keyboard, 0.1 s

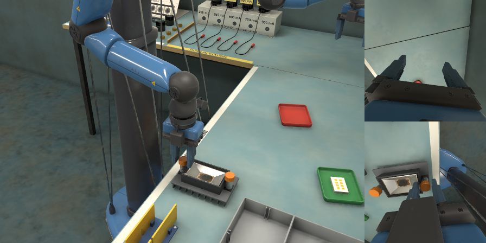R 2 643 748, 0 100 0, -91 0 41, 34. L 620 508 1263, 5 100 0, 65 -4 -76, 94. Base. Camera 712, 0 57 82, 100 0 0

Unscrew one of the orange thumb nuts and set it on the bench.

R> f1 e11
